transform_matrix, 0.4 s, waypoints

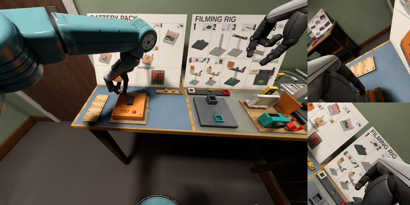R 478 -332 217, 0 0 -100, 100 0 0, 16, tips 15 25 125, 15 69 126, 6 43 74. L 586 75 52, 0 0 -100, 18 -98 0, 5, tips 15 -32 125, 16 -59 127, 7 -44 74. Base. Head -9 49. Camera 249 -12 341, 65 -10 -75, -16 -99 0
right matrix: 0.001 1.000 0.002 0.478 1.000 -0.001 -0.004 -0.332 -0.004 0.002 -1.000 0.217; gripper: 0.016; thumb: 0.015 0.025 0.125; index: 0.015 0.069 0.126; middle: 0.006 0.043 0.074
left matrix: 0.985 0.175 0.003 0.586 0.175 -0.984 0.005 0.075 0.004 -0.004 -1.000 0.052; gripper: 0.005; thumb: 0.015 -0.032 0.125; index: 0.016 -0.059 0.127; middle: 0.007 -0.044 0.074
base: 0.000 0.000 0.000
head: -0.156 0.849

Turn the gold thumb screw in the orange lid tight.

right matrix: 0.001 1.000 0.001 0.478 1.000 -0.001 -0.004 -0.332 -0.004 0.001 -1.000 0.217; gripper: 0.017; thumb: 0.015 0.024 0.125; middle: 0.006 0.044 0.074
left matrix: 0.999 0.042 0.001 0.587 0.042 -0.999 -0.004 0.074 0.001 0.004 -1.000 0.052; gripper: 0.000; thumb: 0.016 -0.047 0.120; index: 0.018 -0.045 0.120; middle: 0.007 -0.044 0.070
head: -0.157 0.849
